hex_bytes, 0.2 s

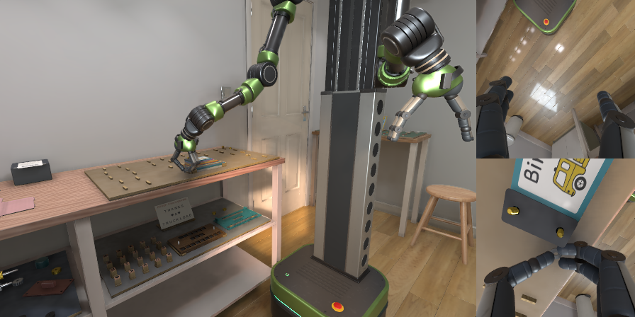R -226 265 955, -9 100 3, 94 9 -33, 4, tips 0 -10 130, 12 11 131, -12 11 131. L 441 82 557, 0 100 0, 97 0 -25, 126, tips 0 75 145, 12 -74 147, -12 -74 147. Base. Camera 295, -1 22 98, 100 3 0

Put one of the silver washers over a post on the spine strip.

8008057F1800800800FFF800800800800800800800800800800800800800800800000800800800800800800800800800800800800
